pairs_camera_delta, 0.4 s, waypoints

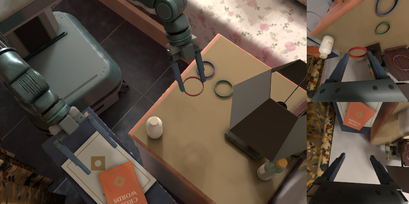R -135 138 828, 63 73 26, 69 -68 25, 80. L 114 -57 967, 29 79 53, 90 -42 14, 58. Camera 1019, -3 -37 -93

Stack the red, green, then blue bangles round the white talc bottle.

R: position x=+1 y=+1 z=+4 rotation rx=+0.1 ry=+0.0 rz=+0.0 | L: position x=-114 y=+97 z=-31 rotation rx=+0.8 ry=+7.6 rz=+19.2 grip=-4
